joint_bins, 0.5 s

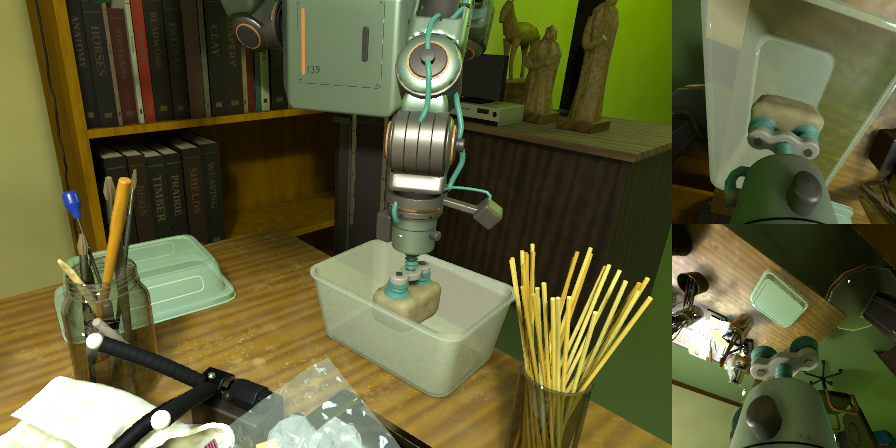R joints 148 3 19 77 13 -67 69, 614 -145 424, 6 16 -99, -92 -38 -12, 40. L joints 119 10 -3 87 3 -32 -119, 594 335 83, 0 0 -100, 95 -30 0, 0. Torso joints 647. Camera 1133 497 394, -83 -41 -37, -45 89 2

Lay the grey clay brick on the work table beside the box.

128 128 128 128 128 128 128 255 162 114 136 158 132 124 143 0 128
